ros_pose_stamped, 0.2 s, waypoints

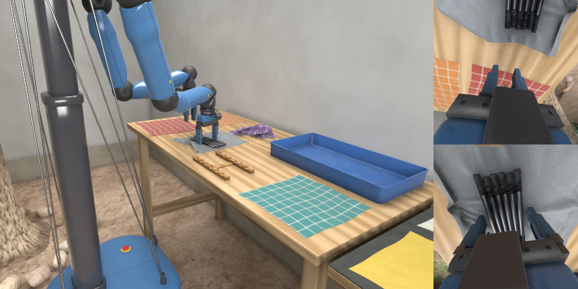R 472 13 16, 0 0 -100, 98 21 0, 89. L 467 173 82, 1 1 -100, -100 -8 -1, 32. Base. Camera -263 -1201 478, 52 79 -32, 84 -54 1
right_pose: {position: {x: 0.4723, y: 0.0131, z: 0.0158}, orientation: {x: -0.627, y: -0.779, z: -0.001, w: 0.002}}
right_gripper: {position: 0.0892}
left_pose: {position: {x: 0.4674, y: 0.1726, z: 0.0817}, orientation: {x: -0.736, y: 0.677, z: 0.000, w: 0.006}}
left_gripper: {position: 0.0321}
base: {forward: 0.0000, left: 0.0000, turn_left: 0.000}

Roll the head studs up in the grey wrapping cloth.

right_pose: {position: {x: 0.4717, y: 0.0126, z: 0.0164}, orientation: {x: -0.627, y: -0.779, z: -0.001, w: 0.002}}
right_gripper: {position: 0.0862}
base: {forward: 0.0000, left: 0.0001, turn_left: 0.000}
